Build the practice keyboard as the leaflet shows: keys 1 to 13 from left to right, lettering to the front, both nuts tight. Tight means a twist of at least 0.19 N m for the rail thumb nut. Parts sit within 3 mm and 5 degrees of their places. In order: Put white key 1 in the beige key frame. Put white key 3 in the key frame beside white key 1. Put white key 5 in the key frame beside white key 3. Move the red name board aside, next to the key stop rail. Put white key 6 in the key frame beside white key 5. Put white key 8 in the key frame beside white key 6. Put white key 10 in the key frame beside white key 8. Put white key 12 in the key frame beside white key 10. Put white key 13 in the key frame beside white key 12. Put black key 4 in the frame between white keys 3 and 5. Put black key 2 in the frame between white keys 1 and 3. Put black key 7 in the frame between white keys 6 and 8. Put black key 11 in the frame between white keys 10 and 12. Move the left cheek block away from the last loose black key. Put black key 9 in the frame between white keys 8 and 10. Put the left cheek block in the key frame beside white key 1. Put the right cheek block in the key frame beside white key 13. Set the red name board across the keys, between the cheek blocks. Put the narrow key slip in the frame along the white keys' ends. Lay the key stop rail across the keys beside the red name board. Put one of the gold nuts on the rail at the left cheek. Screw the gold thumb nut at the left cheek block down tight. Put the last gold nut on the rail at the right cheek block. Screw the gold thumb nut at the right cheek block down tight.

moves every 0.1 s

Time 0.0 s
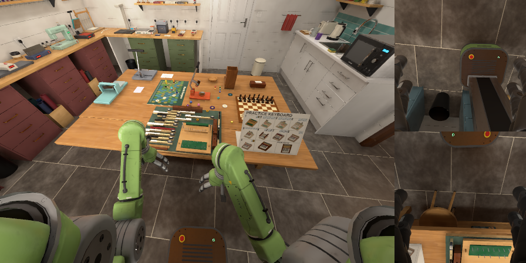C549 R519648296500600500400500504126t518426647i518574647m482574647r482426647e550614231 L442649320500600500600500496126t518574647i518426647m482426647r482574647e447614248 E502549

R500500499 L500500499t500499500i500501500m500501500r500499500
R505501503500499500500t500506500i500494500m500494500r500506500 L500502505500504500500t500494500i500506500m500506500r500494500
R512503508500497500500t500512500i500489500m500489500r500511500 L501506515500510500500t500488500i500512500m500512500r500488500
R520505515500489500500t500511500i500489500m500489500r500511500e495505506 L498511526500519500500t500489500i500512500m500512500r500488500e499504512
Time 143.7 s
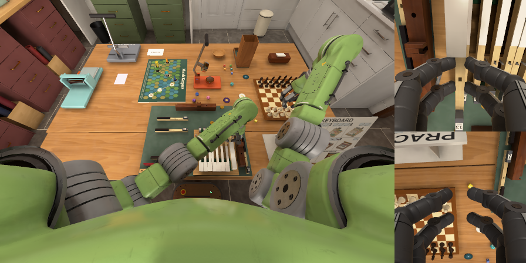C563 R606624349500600500400500501017t518483646i518517647m482516647r482484647e569585285 L541664320500600499400500499007t518511646i518488646m482489646r482511646e482602271 E500563

L502517500
L499509500
hold
L499499499
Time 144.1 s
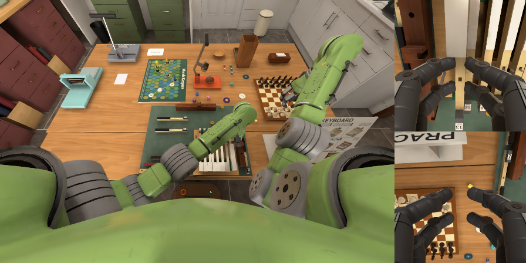C563 R606624349500600500400500501017t518483646i518517647m482516647r482484647e569585285 L542668320500600499400500500007t518511646i518488646m482489646r482511646e482604271 E500563

hold
hold
hold
L498499499
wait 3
L499500499
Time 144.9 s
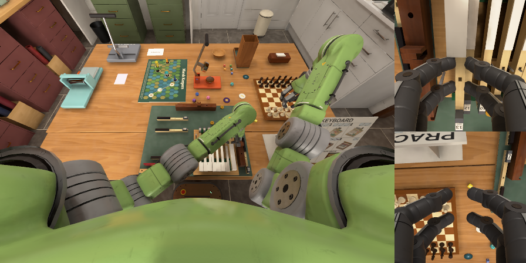C563 R606624349500600500400500501017t518483646i518517647m482516647r482484647e570585285 L542669320500600499400500500007t518511646i518488646m482489646r482511646e482605271 E500563

L499501500
L498502500500501500500
L498503499
L498504499
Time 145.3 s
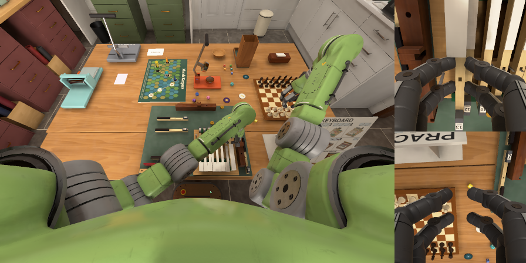C563 R606624349500600500400500501017t518483646i518517647m482516647r482484647e569585285 L542670320500600499400500501007t518511646i518488646m482489646r482511646e482605271 E500563

L499504499
L499505499
L499505499
L499504499
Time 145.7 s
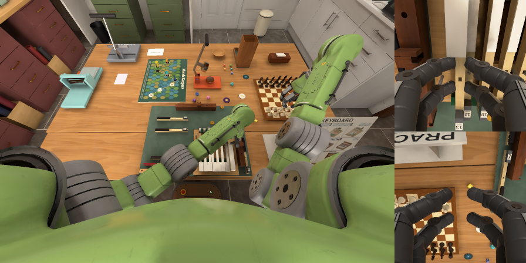C563 R606624349500600500400500501017t518483646i518517647m482516647r482484647e569585285 L542672320500600499400500501007t518511646i518488646m482489646r482511646e482606272 E500563

L499503499501500500500
L499503499
L499503499501500500500
L499502499
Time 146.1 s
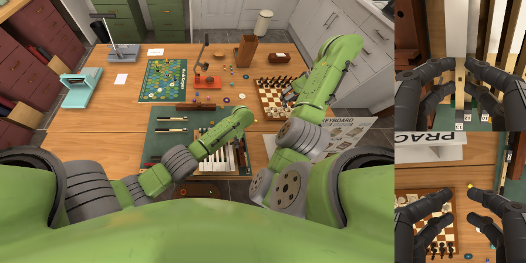C563 R606624349500600500400500501017t518483646i518517647m482516647r482484647e569585285 L542674320500600500400500501007t518511646i518488646m482489646r482511646e482607271 E500563

L499501498501500500500
hold
hold
Lt500485493i500522489m500524488r500478489
Lt500492497i500511496m500512495r500489496
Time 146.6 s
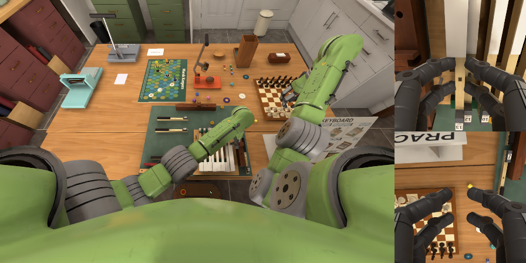C563 R606624349500600500400500501017t518483646i518517647m482516647r482484647e570585285 L542674320500600500400500501007t518511646i518488646m482489646r482511646e482607271 E500563

Lt500501500i500500501m500500501r500500501
Li500499500m500499500r500501500
Lt500502500i500499500m500499500r500502500
Lt500502500i500499499m500499499r500502500
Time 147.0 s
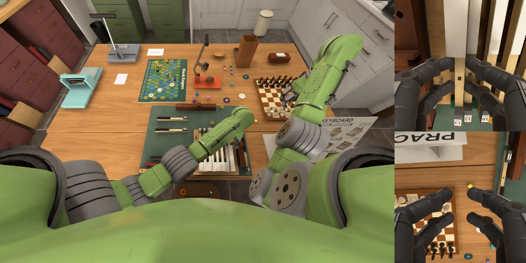C563 R606624349500600500400500501017t518483646i518517647m482516647r482484647e569585285 L542674320500600501400500501011t518513646i518486647m482486647r482513646e482607271 E500563

Lt500503500i500498499m500499499r500503500
hold
Li500499500r500503500
Lt500502500r500503500
Li500501500
hold
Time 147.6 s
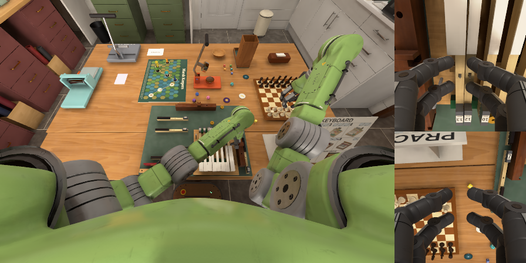C563 R606624349500600500400500501017t518483646i518517647m482516647r482484647e569585285 L542674320500600501400500500015t518515646i518484646m482485647r482516646e482607271 E500563

hold
L499490497
L499482492t500505501i500497500m500495500r500504500
L501485476t500508500i500491500m500491500r500508500
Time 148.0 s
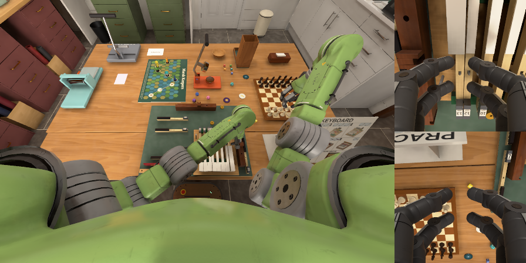C563 R606625349500600500400500501017t518483646i518517647m482516647r482484647e569585285 L542671319500600501400500500016t518517646i518485646m482484647r482517646e481606270 E500563

L501494459t500507500
L501499448t500504500
L501499445499499500500
Re501499501 L501500448i500499501e488505478
